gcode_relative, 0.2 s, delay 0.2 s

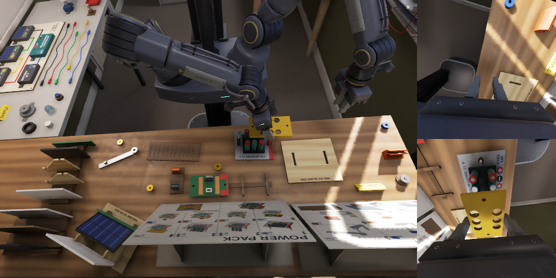R 372 204 989, 1 34 -94, -100 4 0, 75. L 303 450 981, 0 0 -100, 99 17 0, 27. Base. Camera 787 77 1659, -49 -10 -87, 0 99 -11

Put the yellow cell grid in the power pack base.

T1 G91 G1 X-0.8 Y-14.9 Z-5.9 A0.0 B0.0 C0.0 S65.3
